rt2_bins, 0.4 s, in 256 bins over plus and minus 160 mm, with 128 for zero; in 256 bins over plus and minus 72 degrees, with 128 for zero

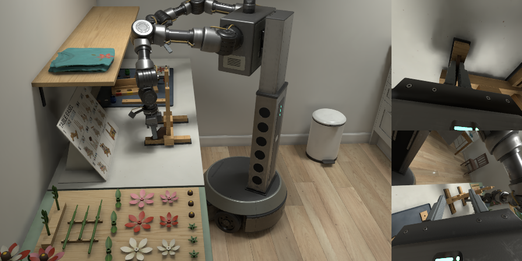R 430 158 1088, -80 44 -41, -16 49 86, 56. L 247 613 826, -8 -7 -99, 53 -85 2, 7. Base. Camera -591 1862 1734, 39 -77 -51, -89 -45 1

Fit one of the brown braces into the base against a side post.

0 128 128 128 128 128 128 125 128 128 127 128 128 128 208 128 128 128
